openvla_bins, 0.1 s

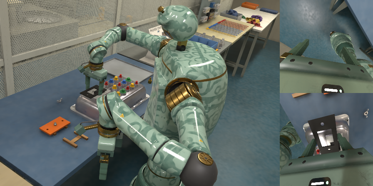R -229 -16 1375, -15 87 48, -85 -36 39, 70. L -111 220 877, -15 86 48, -1 -49 87, 110. Base. Camera 839, 15 -86 -48

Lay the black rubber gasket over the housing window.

131 120 143 128 128 128 159 128 128 128 128 128 128 255 128 128 128
